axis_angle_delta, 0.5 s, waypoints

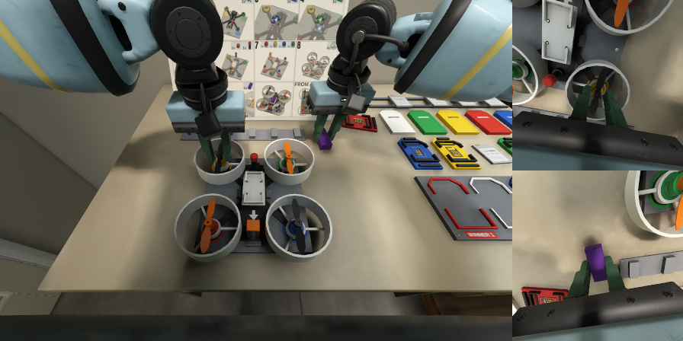R 569 -162 21, 0 2 -100, -8 100 2, 25. L 481 74 48, 0 0 -100, -1 100 0, 24. Base. Head 0 52. Camera 229 0 317, 62 0 -79, 0 -100 0

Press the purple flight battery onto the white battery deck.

right position: -0.7 0.8 5.9; rotation: -0.69 -0.09 -0.71 0.7; gripper: 0.0
left position: 0.0 4.2 3.3; rotation: -0.12 -0.46 -0.88 0.4
